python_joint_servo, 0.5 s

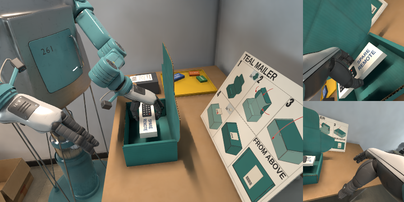R joints -1 62 9 132 54 -66 52, 431 -314 232, 14 36 -92, 98 -17 8, 96, tips 15 -12 123, 21 106 124, 4 106 125. L joints 51 -13 -64 70 -5 -109 77, 481 -34 100, -6 20 -98, -91 -41 -3, 49, tips 14 -13 124, 21 -77 126, 4 -77 126. Torso joints 354. Base. Camera 730 -556 512, -34 78 -52, 93 35 -9
right.servo_j([-0.015, 1.078, 0.159, 2.310, 0.936, -1.156, 0.909])
right.gripper.move(0.096)
right.move_thumb(0.015, -0.012, 0.123)
right.move_index(0.021, 0.106, 0.124)
right.move_middle(0.004, 0.106, 0.125)
left.servo_j([0.890, -0.232, -1.124, 1.217, -0.083, -1.899, 1.337])
left.gripper.move(0.049)
left.move_thumb(0.014, -0.013, 0.124)
left.move_index(0.021, -0.077, 0.126)
left.move_middle(0.004, -0.077, 0.126)
torso.move(0.354)
base.move(0.000, 0.000, 0.000)

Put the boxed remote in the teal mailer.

left.servo_j([0.928, -0.216, -1.351, 1.028, 0.105, -1.706, 1.535])
left.gripper.move(0.035)
left.move_thumb(0.016, -0.030, 0.122)
left.move_index(0.021, -0.067, 0.124)
left.move_middle(0.004, -0.070, 0.124)
